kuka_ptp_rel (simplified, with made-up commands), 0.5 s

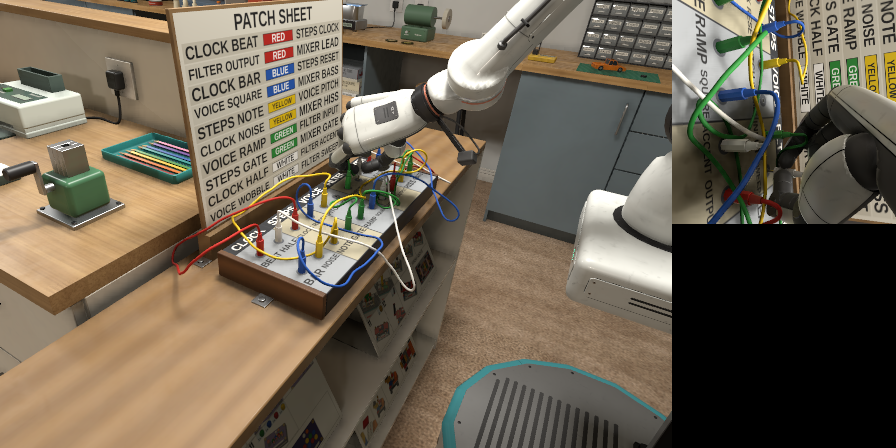R joints -17 8 137 -146 22 95, 593 88 59, 40 -46 -80, 76 65 1, 0, tips 24 53 155, 26 78 158, 9 64 89, -14 61 80, -31 59 72. Torso joints 459. Base. Camera 245 830 421, 40 -76 -51, -87 -50 6

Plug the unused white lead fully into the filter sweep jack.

PTP_REL {A1 0.01, A2 1.54, A3 0.16, A4 -3.29, A5 1.53, A6 2.67}
SET_thumb({thumb_x 0.1, thumb_y 1.3, thumb_z -0.8})
